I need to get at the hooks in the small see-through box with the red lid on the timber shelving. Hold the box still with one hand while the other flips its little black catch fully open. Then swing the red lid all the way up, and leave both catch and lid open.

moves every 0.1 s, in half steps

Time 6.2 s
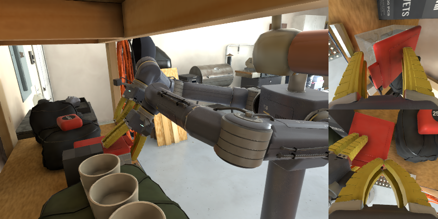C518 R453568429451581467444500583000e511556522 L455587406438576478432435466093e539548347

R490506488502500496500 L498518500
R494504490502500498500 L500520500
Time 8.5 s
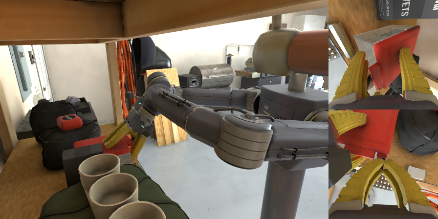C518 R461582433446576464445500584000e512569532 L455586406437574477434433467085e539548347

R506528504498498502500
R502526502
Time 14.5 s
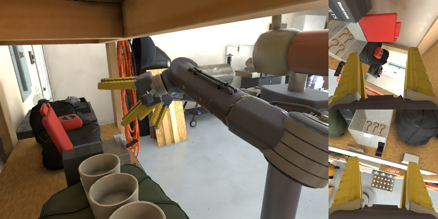C518 R476574445442571461444500583110e517567547 L456541398407536506463409483110e556541323

hold
hold
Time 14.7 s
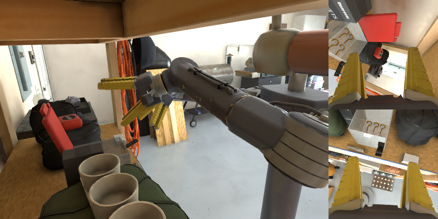C518 R476574445442571461444500583110e517567547 L457541398407536506463409483110e556540323

hold
hold
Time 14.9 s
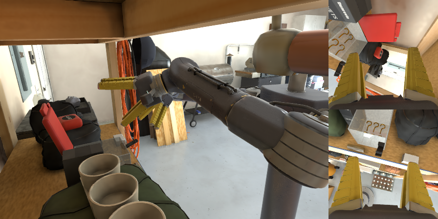C518 R476574445442571461444500583110e517567547 L457541398407536506463409483110e556540323

done
